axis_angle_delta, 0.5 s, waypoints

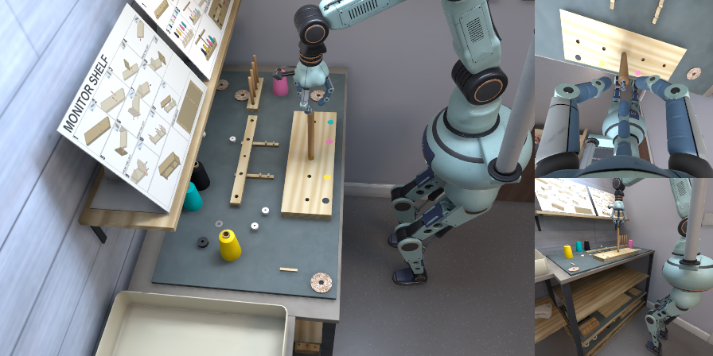R 462 108 1145, 0 1 -100, -33 -94 -1, 40, tips 0 -29 146, 24 14 147, -24 14 147. Base. Camera 463 1076 2053, 9 -61 -79, -100 -6 -8

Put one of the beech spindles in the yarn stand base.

position: 4.0 -4.0 -1.0; rotation: -0.34 -0.32 0.88 5.1; gripper: 3.2; thumb: 0.0 0.5 0.0; index: -0.5 -0.3 0.0; middle: 0.5 -0.3 0.0
